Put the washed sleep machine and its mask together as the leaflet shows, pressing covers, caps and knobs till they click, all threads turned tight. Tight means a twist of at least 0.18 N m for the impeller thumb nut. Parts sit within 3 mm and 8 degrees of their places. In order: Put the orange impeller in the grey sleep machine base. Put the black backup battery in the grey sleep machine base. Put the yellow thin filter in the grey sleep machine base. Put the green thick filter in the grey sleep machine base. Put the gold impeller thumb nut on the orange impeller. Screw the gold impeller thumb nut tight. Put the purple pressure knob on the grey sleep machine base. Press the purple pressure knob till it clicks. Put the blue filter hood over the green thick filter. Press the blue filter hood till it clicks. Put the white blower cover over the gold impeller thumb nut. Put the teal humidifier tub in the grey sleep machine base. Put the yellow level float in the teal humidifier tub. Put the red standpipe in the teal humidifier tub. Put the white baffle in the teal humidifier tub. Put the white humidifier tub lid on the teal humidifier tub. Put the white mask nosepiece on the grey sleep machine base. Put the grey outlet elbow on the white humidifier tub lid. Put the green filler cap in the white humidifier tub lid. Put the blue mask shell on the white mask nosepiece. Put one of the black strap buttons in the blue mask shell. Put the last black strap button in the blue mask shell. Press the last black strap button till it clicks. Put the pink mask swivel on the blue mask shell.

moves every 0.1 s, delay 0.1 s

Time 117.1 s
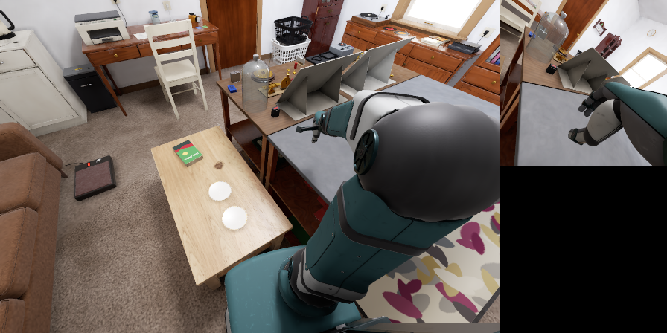C550 R563621394505597522525477594038t515520625i521573625m504574625e538531281 E487551

hold
hold
hold
hold
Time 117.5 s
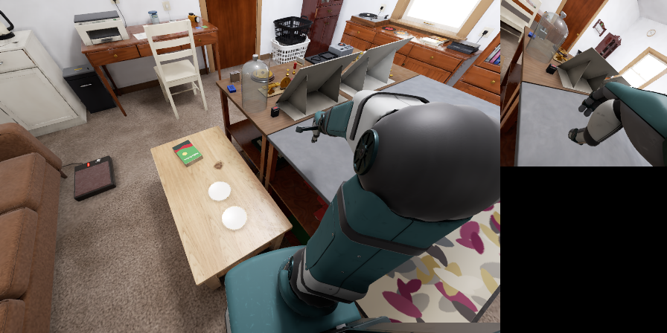C550 R563621394505597522525477594038t515520625i521573625m504574625e538531281 E487551

hold
R499502507500499499500
R498504517499497498500
R497507530499494497500
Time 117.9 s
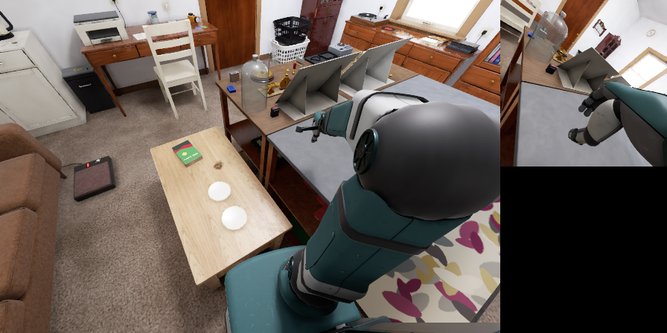C550 R563622395505597522524477594038t515520625i521573625m504574625e539532282 E487551

R495509541499492495500
R492511549499491494500
R489512554499490494500
R486513556499490494500
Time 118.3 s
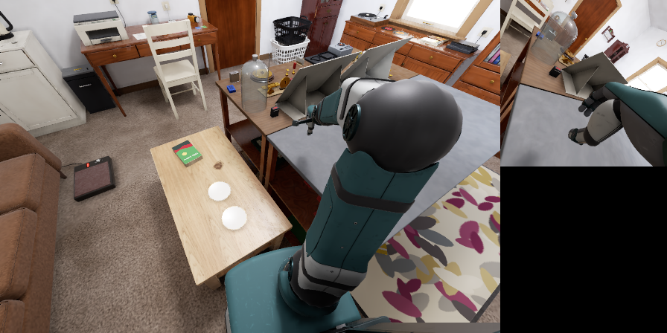C550 R561625411510597521512478597038t515520625i521573625m504574625e541535298 E487551

R484513556499490494500
R483512555499490494500
R481512555500489493500
R479512556500489493500
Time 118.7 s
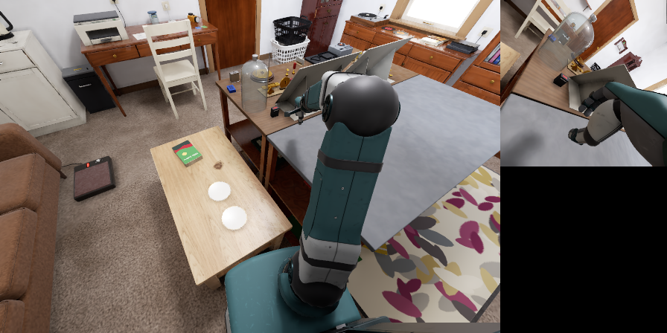C550 R555631435515597519496481598038t515520625i521573625m504574625e542544319 E487551

R477512556500490494500
R475512555500490494500
R473511554501489493500
R473511551501490494500
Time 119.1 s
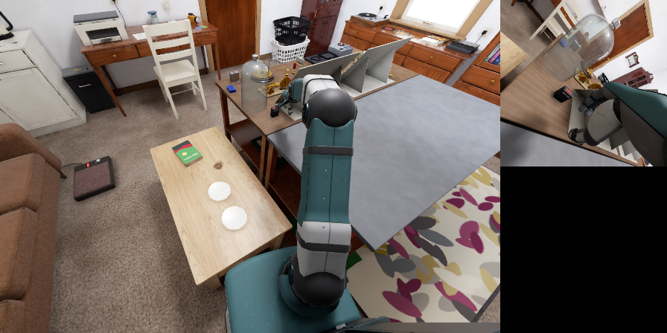C550 R547636459521595521479484596038t515520625i521573625m504574625e540560338 E487551

R475510545501491495500
R480507533501493496500
R486504521501496497500
R492501511501498499500
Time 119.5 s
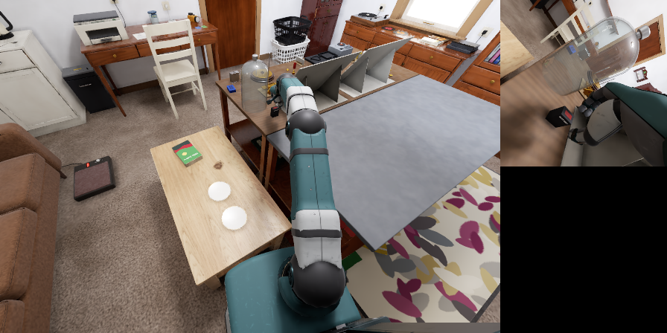C550 R537640478526594523465487593038t515520625i521573625m504574625e537582352 E487551

hold
hold
hold
hold
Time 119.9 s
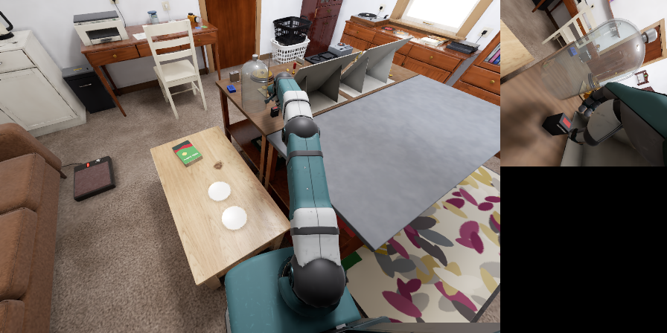C550 R535640481527593524463486592038t515520625i521573625m504574625e536588354 E487551

hold
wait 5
R500505500501498498500
R501511500502497496500
R501517500502496495500
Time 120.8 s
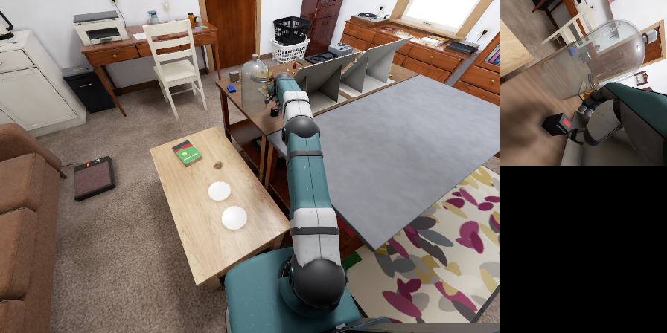C550 R535641481528593525462486592038t515520625i521573625m504574625e536587354 E487551

R501520500502495495500
R500519501502496496500
R500517500502498498500
R500512500501499499500
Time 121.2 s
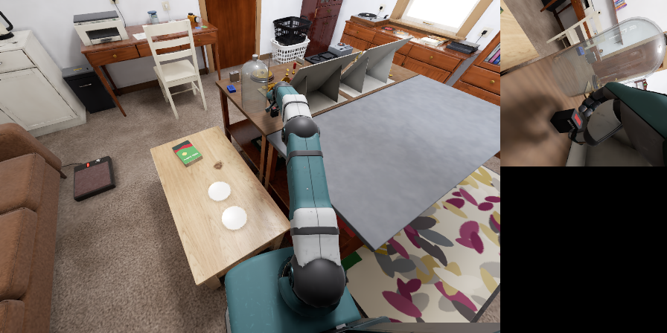C550 R536649481532590530456486589038t515520625i521573625m504574625e536588354 E487551

R500507500
R500503500
hold
hold
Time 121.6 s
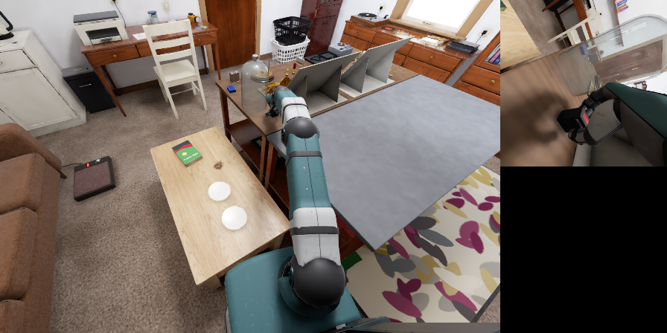C550 R536653481533589531455486588038t515520625i521573625m504574625e536589355 E487551

hold
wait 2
R502499498
R503499496
R502499496
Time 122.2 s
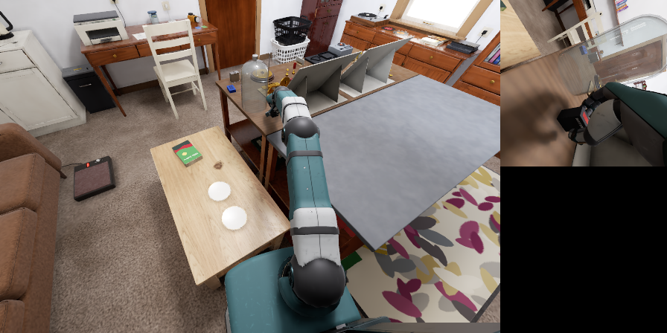C550 R536652480533589531455486588038t515520625i521573625m504574625e536588354 E487551

hold
hold
Rt500504500i500497500m500497500
R501500500500500500500t500506500i500495500m500495500
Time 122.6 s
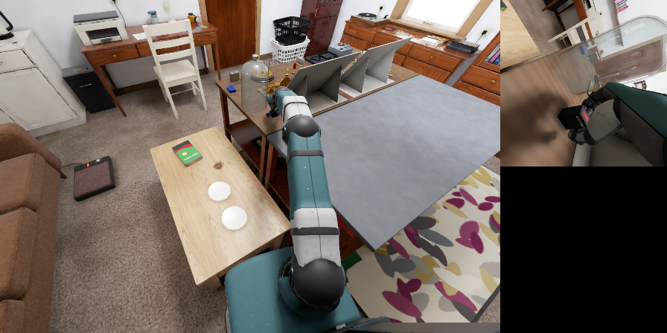C550 R536652480533589531455486588038t515520625i521573625m504574625e536586354 E487551

Rt500506500
Rt500505500i500495500m500495500
Rt500505500i500495500m500495500
Rt500504500i500495500m500495500
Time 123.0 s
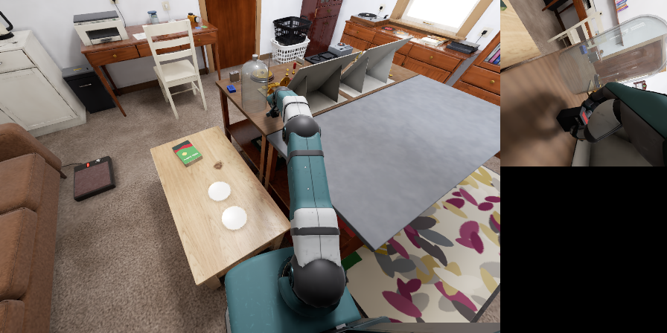C550 R537652480533589531455486588025t515527625i521567625m504568625e536586354 E487551

Rt500504500i500495500m500495500
Rt500504499i500497499m500499499
R500500500t501515495i500491497m500497498
Rt502525491i500485495m500493497
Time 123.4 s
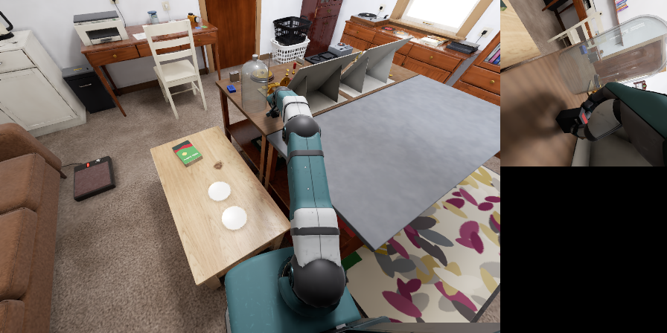C550 R537652480533589531455486588021t515529625i521564626m504565625e536586354 E487551

Rt503528489i499483494m500491497
Ri499482493m501490496
Ri499481493
hold
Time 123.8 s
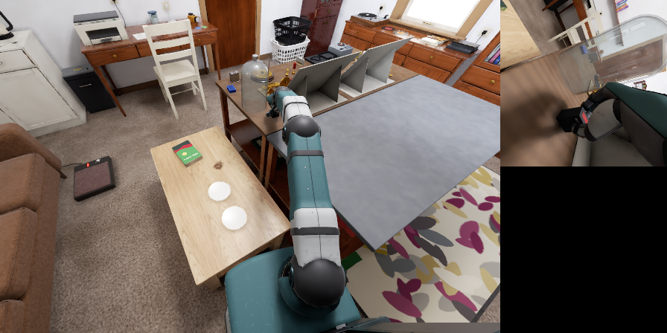C550 R537652480533589531455486588018t516531624i521564625m504565625e536586354 E487551

hold
R500497500
R501493499
R505488496500501500500
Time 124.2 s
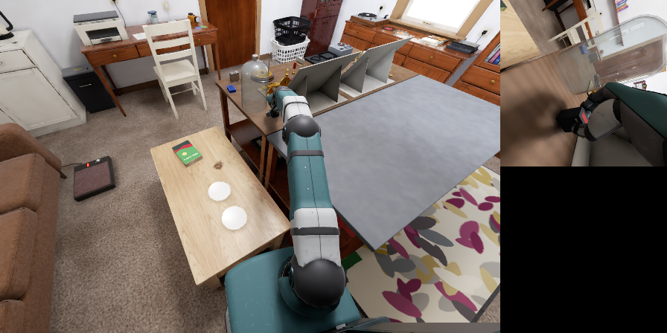C550 R537652480533589531455486588018t516531624i522563625m505565625e536586354 E487551

R512485491500502500500
R524485482500503500500
R534487473500505500500
R540490466499506500500
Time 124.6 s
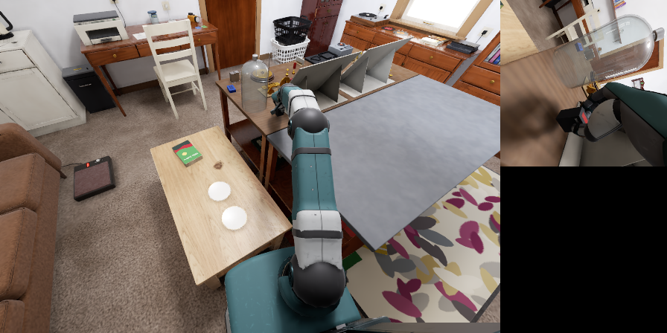C550 R544646474534589530458486590018t516531624i522563625m505565625e538578350 E487551

R543493462499507500500
R543495460500507500500
R543494458500507500500
R541494457499507500500
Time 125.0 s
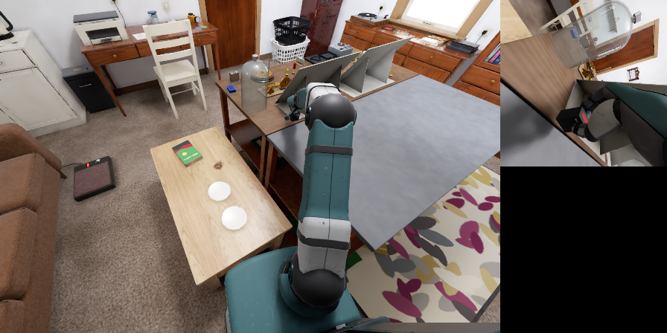C550 R562643458537589527468485593018t516531624i522563625m505565625e544563340 E487551

R539495457499507500500
R536495456499507500500
R534494455499507500500
R533494454499507500500
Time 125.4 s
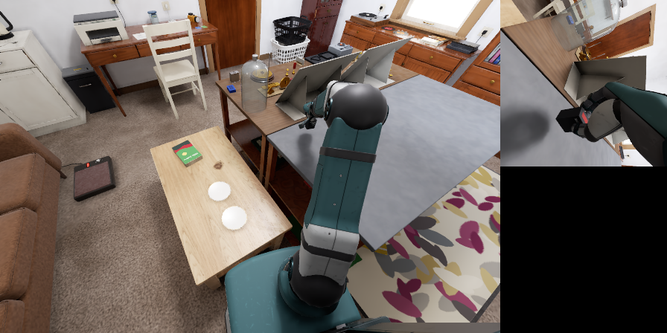C550 R577641439539589523477485596018t516531624i522563625m505565625e548551328 E487551

R531495454499507500500
R529495454499507500500
R527494453499507500500
R524494453499507500500t504527489m500491497
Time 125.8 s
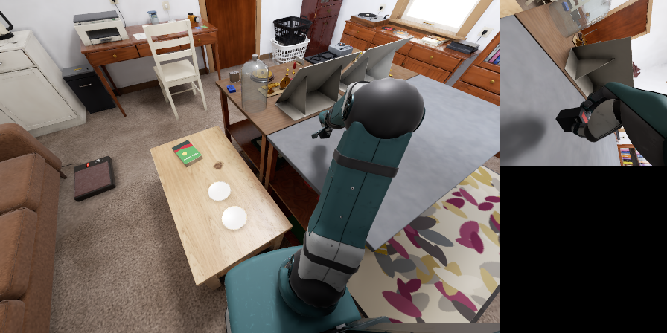C550 R589638419542589518488486598018t516531624i522563625m505565625e550543315 E487551

R522495453499507500500
R519495456499507500500
R516495460499506500500
R512496470499505500500
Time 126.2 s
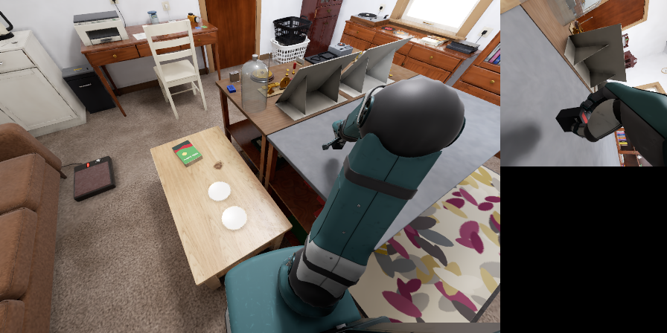C550 R597636399543589514498486599018t516531624i522563625m505564625e549537303 E487551

R508498481500503500500
R505499491
hold
R501500499499500500500
